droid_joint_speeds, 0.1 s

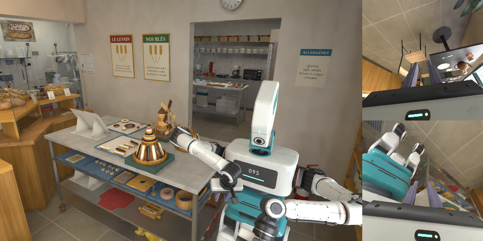R joints 126 18 -107 103 -37 102 43, 269 -106 219, -43 -29 -86, 56 -83 0, 32. L joints 109 32 -97 94 -107 70 -119, 633 120 222, 63 -7 -77, 10 99 0, 31. Torso joints 374. Base. Camera 1097 202 891, -80 -51 -32, -54 84 1

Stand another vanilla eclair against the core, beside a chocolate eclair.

[-0.01, 0.01, -0.01, -0.01, -0.01, 0.01, -0.02, 0.75, -0.01, -0.04, 0.00, -0.03, 0.00, 0.00, 0.01, 0.76, 0.000, 0.149, -0.001, -0.36]
